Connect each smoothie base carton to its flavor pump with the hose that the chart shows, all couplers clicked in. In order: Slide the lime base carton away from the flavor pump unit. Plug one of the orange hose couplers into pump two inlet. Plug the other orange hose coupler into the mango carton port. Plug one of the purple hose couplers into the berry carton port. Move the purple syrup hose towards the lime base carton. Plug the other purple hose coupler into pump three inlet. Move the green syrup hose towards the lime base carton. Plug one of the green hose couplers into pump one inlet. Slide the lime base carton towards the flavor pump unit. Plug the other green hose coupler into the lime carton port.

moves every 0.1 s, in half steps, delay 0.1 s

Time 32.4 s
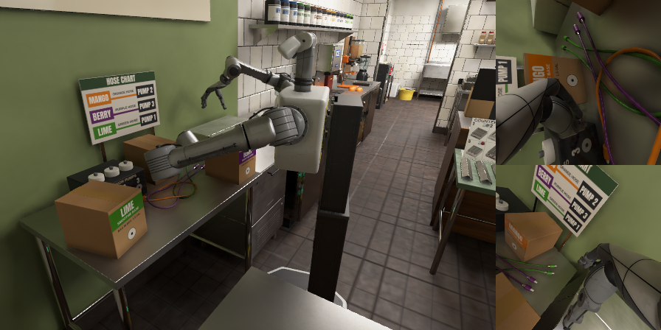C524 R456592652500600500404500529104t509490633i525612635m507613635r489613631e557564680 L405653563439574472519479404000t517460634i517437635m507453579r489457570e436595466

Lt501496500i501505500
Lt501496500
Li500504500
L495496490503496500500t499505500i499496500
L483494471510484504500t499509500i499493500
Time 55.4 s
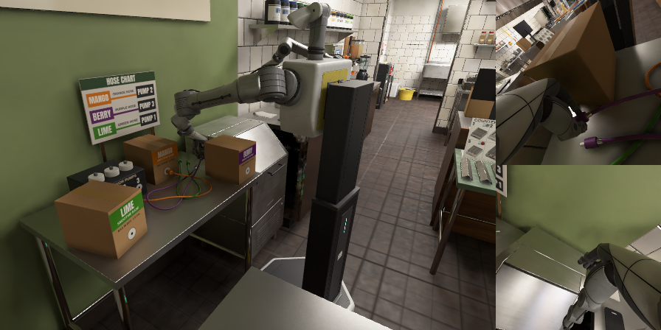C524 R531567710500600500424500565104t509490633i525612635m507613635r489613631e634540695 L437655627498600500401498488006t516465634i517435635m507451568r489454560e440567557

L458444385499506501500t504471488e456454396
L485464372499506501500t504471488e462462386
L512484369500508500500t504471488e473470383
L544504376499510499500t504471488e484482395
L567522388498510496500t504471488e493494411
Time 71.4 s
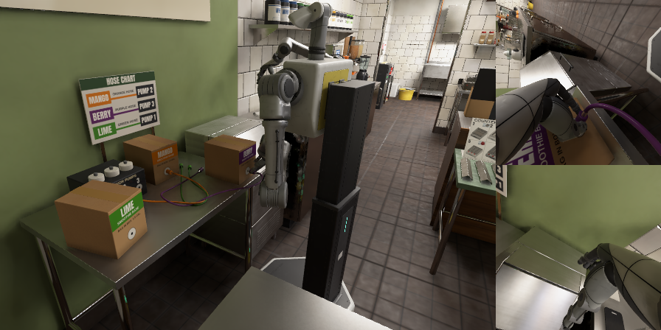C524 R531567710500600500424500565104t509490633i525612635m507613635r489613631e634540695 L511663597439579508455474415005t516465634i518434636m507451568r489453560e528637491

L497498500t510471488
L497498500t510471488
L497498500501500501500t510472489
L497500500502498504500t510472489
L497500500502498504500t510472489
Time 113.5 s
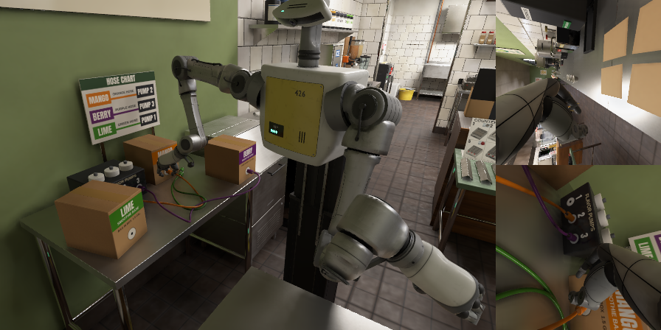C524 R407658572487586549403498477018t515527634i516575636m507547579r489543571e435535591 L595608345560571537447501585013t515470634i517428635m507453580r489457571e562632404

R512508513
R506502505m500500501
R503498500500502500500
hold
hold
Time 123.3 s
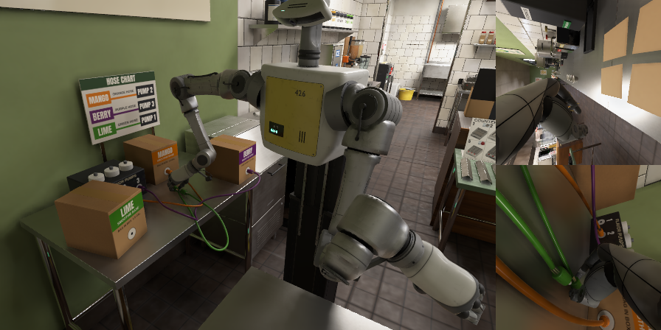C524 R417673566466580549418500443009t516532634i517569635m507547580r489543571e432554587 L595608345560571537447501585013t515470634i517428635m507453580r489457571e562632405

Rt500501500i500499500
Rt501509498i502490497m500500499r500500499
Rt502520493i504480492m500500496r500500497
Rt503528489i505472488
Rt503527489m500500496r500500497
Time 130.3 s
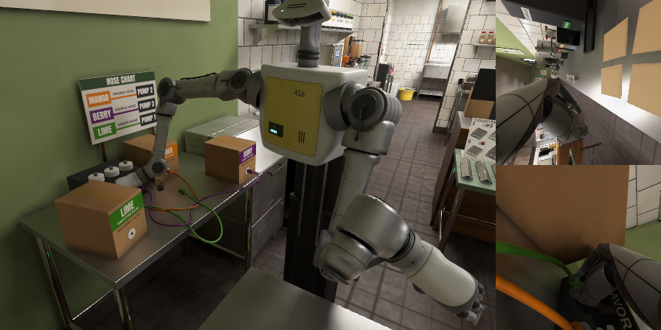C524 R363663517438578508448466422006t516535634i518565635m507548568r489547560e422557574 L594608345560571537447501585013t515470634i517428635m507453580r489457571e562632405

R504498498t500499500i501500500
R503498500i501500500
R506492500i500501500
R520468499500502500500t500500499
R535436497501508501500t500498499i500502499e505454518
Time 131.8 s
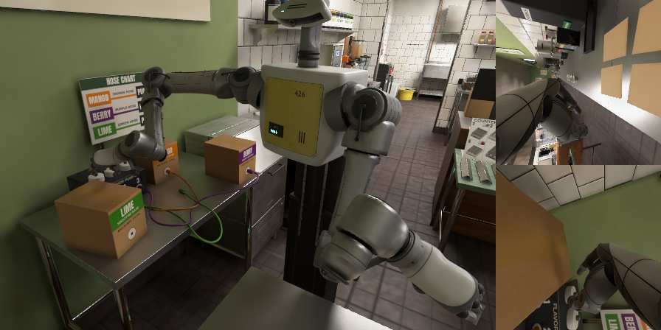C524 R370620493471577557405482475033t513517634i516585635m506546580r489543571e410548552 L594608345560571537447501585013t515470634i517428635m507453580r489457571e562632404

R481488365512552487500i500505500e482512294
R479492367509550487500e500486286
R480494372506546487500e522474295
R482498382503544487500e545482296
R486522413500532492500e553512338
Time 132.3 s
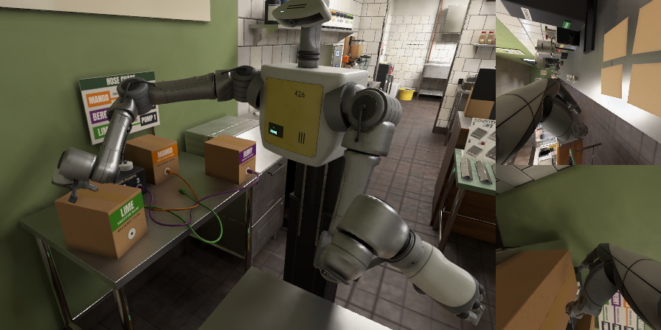C524 R366618460511572569402496519046t512508634i516593636m506547580r489543571e407549502 L595608344560571537447501585013t515470634i517428635m507453580r489457571e562632404

R493554448499518499500e552548391
R498580482499506501500e542570435
R500588497e539574457
R502584504
R503578505
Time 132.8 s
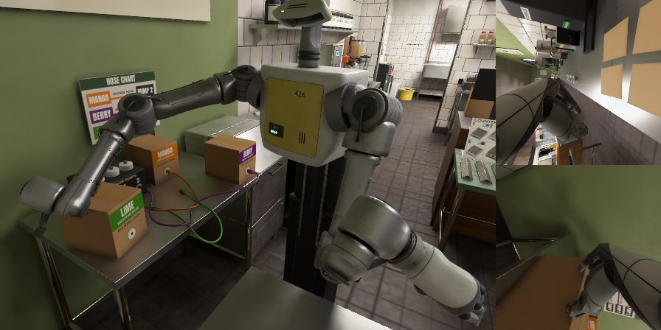C524 R364632447526570567406500535046t512508634i516593636m506547580r489543571e418559476 L595608344560571537447501585013t515470634i517428635m507453580r489457571e563632405

R503566505
R503550503
R503530503
hold
R503500505
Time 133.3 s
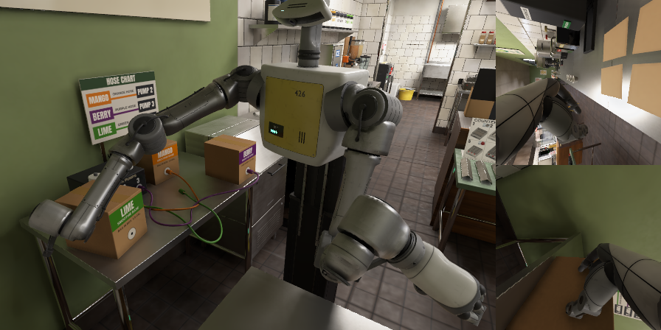C524 R364648448525570567406500535046t512508634i516593636m506547580r489543571e426572470 L595608344560571537447501585013t515470634i517428635m507453580r489457571e563632405

hold
hold
R503496511
R504496520
R507496528499500499500
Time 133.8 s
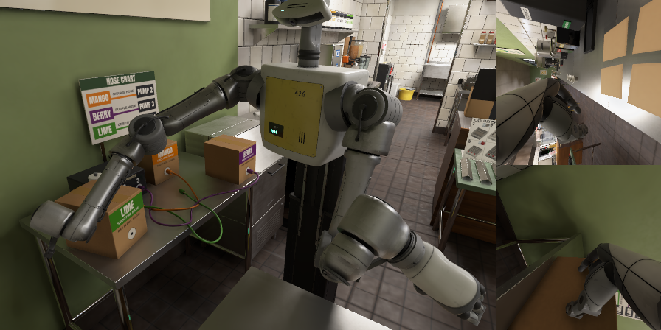C524 R364648448524571567406500535046t512508634i516593636m506547580r489543571e425572471 L595608344560571537447501585013t515470634i517428635m507453580r489457571e563632405

R512498532
R514498539
R520498553501498499500e467478549
R526498564
R527500566500496497500i498498500
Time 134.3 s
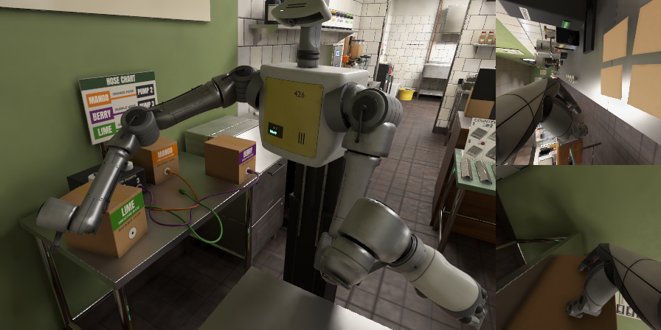C524 R366648452523571566406499534045t512510634i518595636m506547580r489543571e418567481 L595609343560571537447500585013t515470634i517428635m507453580r489457571e563632405

R522500562500496497500t500498500
R520500555503496497500t500498500i497498500
R515500540503498497500t500498500i496499500
hold
R507500517i496499499
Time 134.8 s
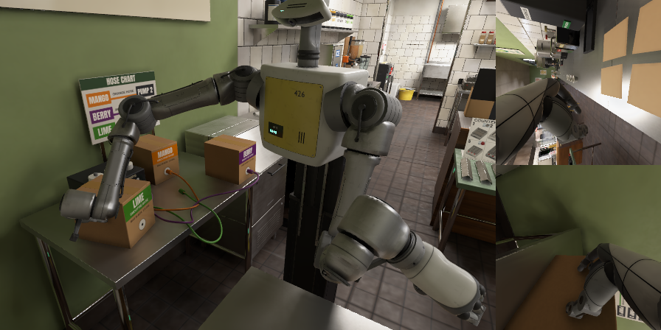C524 R370647463521572567405499530046t512508634i518593636m506547580r489543571e412562494 L595608344560571537447501585013t515470634i517428635m507453580r489457571e563632405

Ri496500499
Rt500503500i498496500r500500499
R500498503t500507500i499492500m501500497r500500497
R496494486t500507500
R495464479t501514499i500484499m500500496r500500497
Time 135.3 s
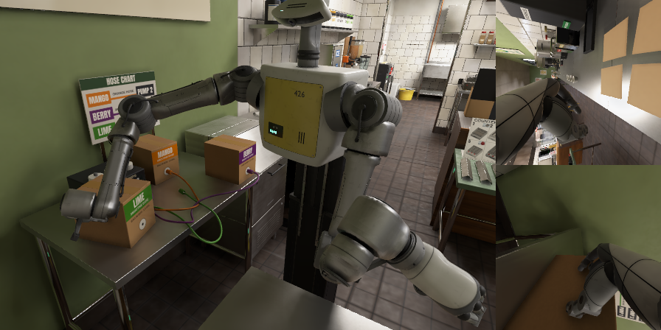C524 R370647463521571567405500530043t512511634i517593635m506547579r489543570e412562493 L595608344560571537447501585013t515470634i517428635m507453580r489457571e563632405

R496422483t502525496i502476496m500500497r500500497
R500388494t499496500i499500500m500500499r500500499e482418508
R504376501t499492501i499505501m500500505r500500504e485384502
R524394530501498499500t498491502i498506502e487370512 Le497500497
R553432566503494497500t501503500i500497500e487390545
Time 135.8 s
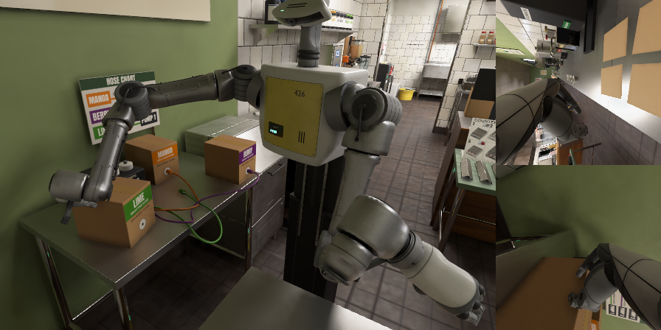C524 R370628460521571567405500530027t514520634i517580635m507546576r489543568e409547493 L595608344560571537447501585013t515470634i517428635m507453580r489457571e563632405

R574468595503492497500t501506500e490412563
R581486604503492497500t501507500i500495500e493438568
R583496608502492494500e494458575
R583500608502490494500t500501500i500499500
R581502607504490496500t501512498i502489498m500501498r500500499
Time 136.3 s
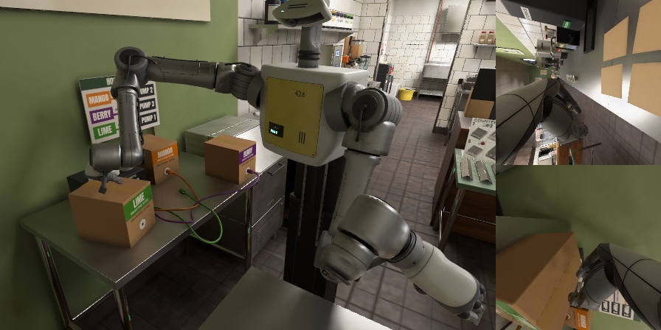C524 R387619481516571569403501523019t514526634i516575635m507546580r489543571e407525510 L595608345560571537447501585013t515470634i517428635m507453580r489457571e563632405

R580508609503490497500t500501500i500499500m500501500r500500501
R574518609503488497500t500506499i500494499m500500499r500500499
R570532611503486497500t499495501i498505501m500500501r500500501
R557550607500482497500i499503501
R541568604499478499500
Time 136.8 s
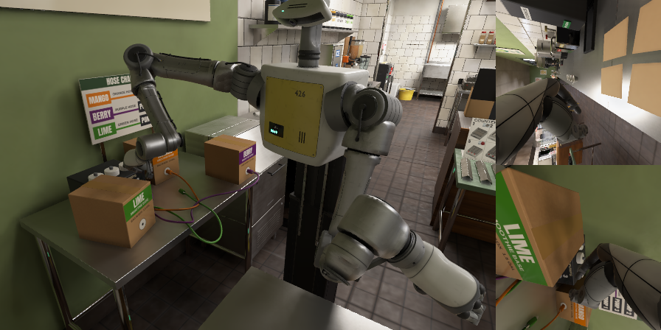C524 R404621506510570571401502512012t515531633i517570635m507547579r489543571e407525533 L595608345560571537447501585013t515470634i517428635m507453580r489457571e562632405

R526582598497474497500i500501500e513560573
R514592593496470499500e521576591
R511594593492464500500e537580615 Le500500500
R518590597489456501500e553568630
R533578599484448499500e563542628
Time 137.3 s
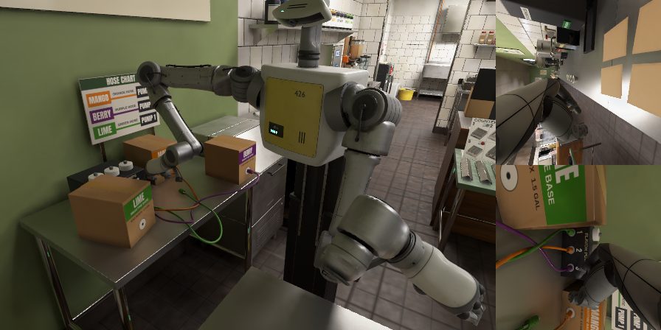C524 R410641530495571570401503490017t515527634i516574635m507547580r489543572e411542555 L595608344560571537447501585013t515470634i517428635m507453580r489457571e562632404

R548562596483444498500e569518621
R556542585484446497500e568500604
R557528575486450495500e562484584
R549518557488460495500e546480560 Le498500496
R539512543491470495500e532482536
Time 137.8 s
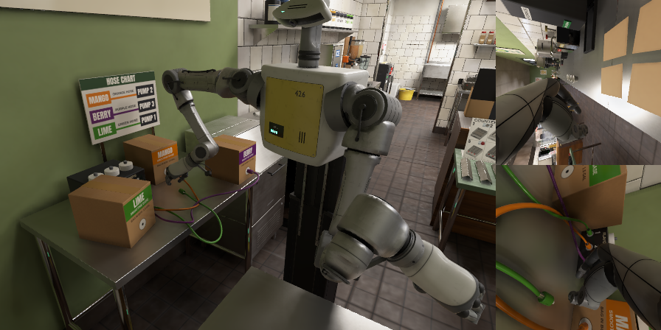C524 R421658554466579551417501444018t515527634i516574635m507547580r489543572e427547583 L595608345560571537447501585013t515470634i517428635m507453580r489457571e563632404

R524508524493480496500
R511504512
hold
hold
hold
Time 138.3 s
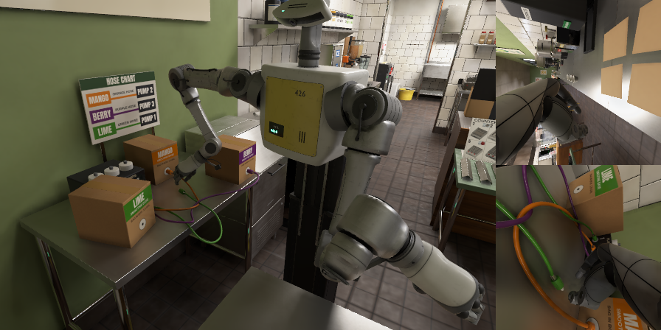C524 R426660560461582542427500432018t515527634i516574635m507547580r489543572e432544588 L595608345560571537447501585013t515470634i517428635m507453580r489457571e563632404

R504518498503500503500
R505540497506502505500
R504550496506502505500
R501546496504502504500
R503536497
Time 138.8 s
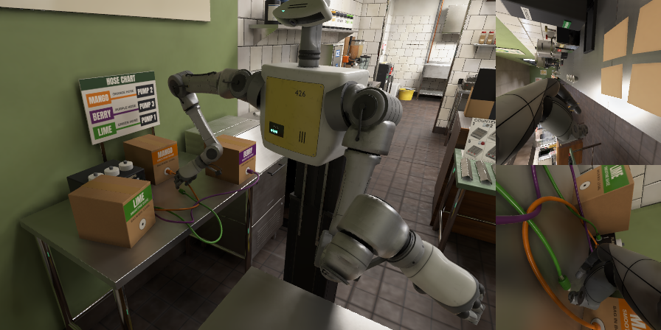C524 R426667560460580545426500433018t515527634i516574635m507547580r489543572e430553586 L595608345560571537447501585013t515470634i517428635m507453580r489457571e563632404

R504526498
R503512500501500501500
R503504500
hold
Rt501502500i500499500
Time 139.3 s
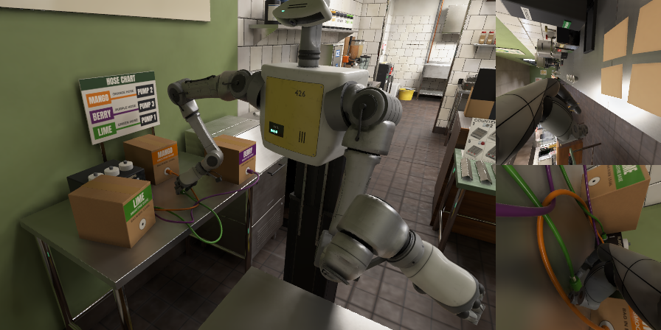C524 R426673559459579546426500433018t515527634i516574635m507547580r489543572e430560584 L595608345560571537447501585013t515470634i517428635m507453580r489457571e563632404

Rt501506500i500496500
hold
Rt501505500i500496500
Rt501504500i500495500
Rt501504500
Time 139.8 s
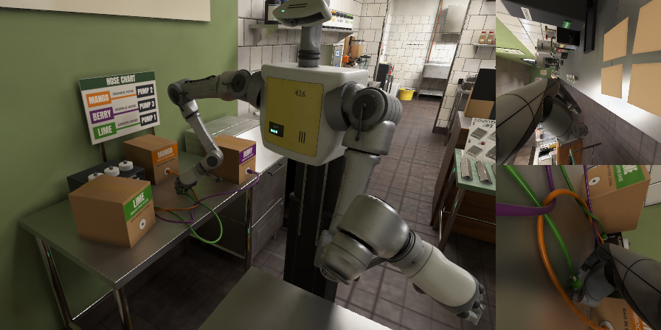C524 R426673559459579546426500433010t516533634i517570635m507547580r489543572e430560584 L595608345560571537447501585013t515470634i517428635m507453580r489457571e563632404

Rt500501500
Rt501510497i502490497m500500499r500500498
Rt502521492i503479492m500500496r500500497
Rt503529488i505472488r500500497
Rt503528488m500500497r500500497
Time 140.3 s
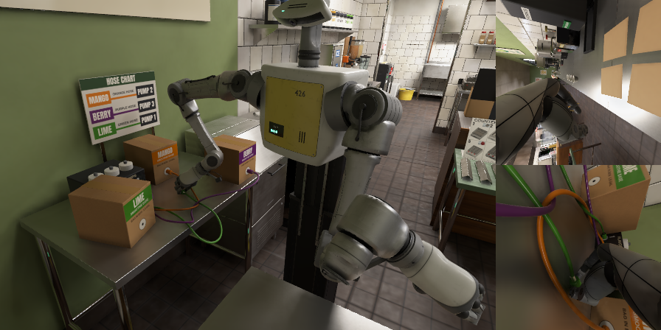C524 R426673559459579546426500433006t516535634i517567635m507547579r489543570e430560584 L595608345560571537447501585013t515470634i517428635m507453580r489457571e563632404

Rt503528489i505472488m500500497r500500497
Rt502527489m500500497r500500497
Rt503527489m500500497r500500497
Rt502527489m500500497r500501497
R503496500t503527489m500500497r500501497
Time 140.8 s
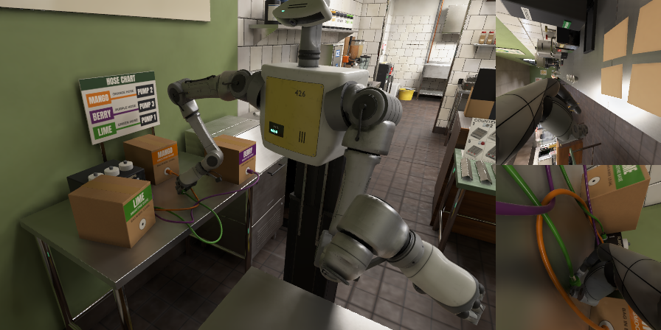C524 R426673559459579546426500433005t516536634i519567635m507547573r489543565e430559584 L595608345560571537447501585013t515470634i517428635m507453580r489457571e563632404

R503484500t503527489m500500497r500501497
R503468497500498500500t503527489m500500497
R496450486499490499500t503527489m500501497r500501498e496450504
R490440475498478496500t503527489
R481444461498464493500t503527489r500502499
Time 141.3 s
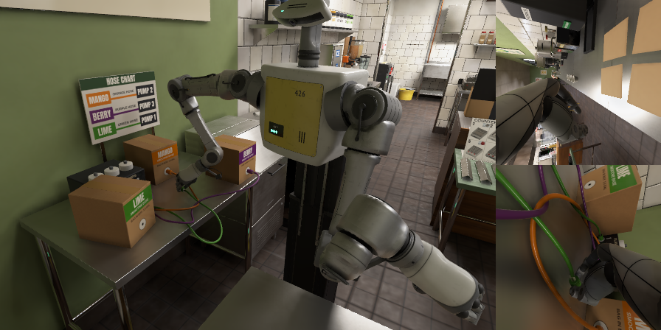C524 R426669559458579545427500432005t516536634i520567635m507548569r489545562e430554585 L594608345560571537447501585013t515470634i517428635m507453580r489457571e563632404

R476454452498454490500t504527489
R477460445499450489500t504527489
R482464442501450490500t504527489
R491464435504450493500t504527489
R497466431505448494500
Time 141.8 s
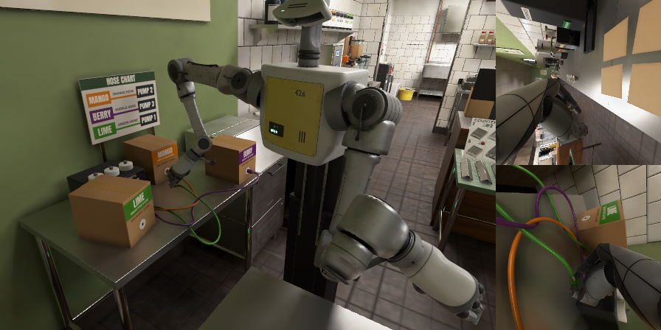C524 R420657547451582529455504411005t516536634i520567635m507548568r489547560e431536587 L595608345560571537447501585013t515470634i517428635m507453580r489457571e563632405

R506468425507448495500
R511470421507448498500
R516474415508450500500
R520478414508450500500
R530484406507452501500
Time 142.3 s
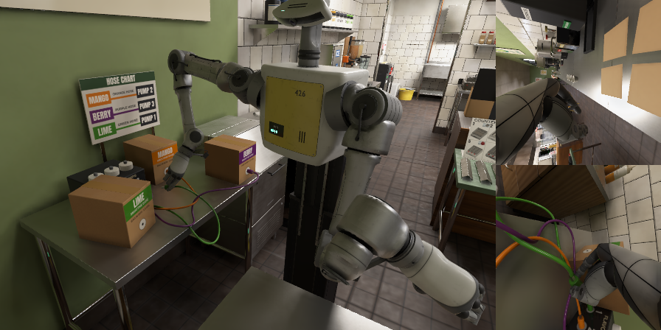C524 R420649525444582509502513401005t516536634i520567635m507548568r489547560e432529587 L595608345560571537447501585013t515470634i517428635m507453580r489457571e563632405

R536490406506456505500e467526465
R538494406503464505500e458532454
R536498406503470505500
R531502407503476505500
R526504408502482504500
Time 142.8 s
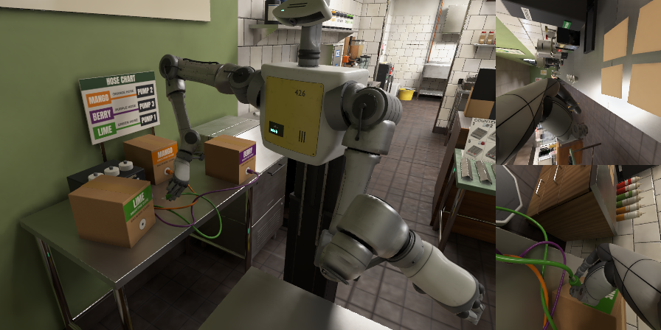C524 R427646503441580494534518408005t516536634i520567635m507548568r489547560e424535578 L595608345560571537447501585013t515470634i517428635m507453580r489457571e563631405

R516504407
R510504407500496500500t506528489e457538413
R506504409499502499500e461534412
R500506409497508500500t507528489e465534413
R495508412496514499500t507528488e473536419
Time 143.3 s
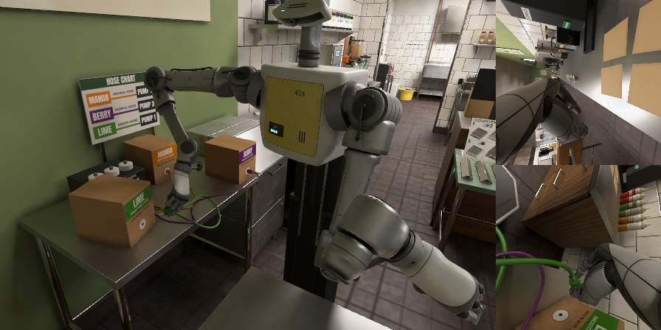C524 R431648479440579489544520412005t516536634i520567635m507548568r489547560e413546558 L595608345560571537447501585013t515470634i517428635m507453580r489457571e563632405

R489508416493518499500t507528488e481540422
R484510419491522498500t507528488e486538429
R480510423489526498500t507528488e492540431
R478512443489532498500t508527489
R480512471487538499500t508527488
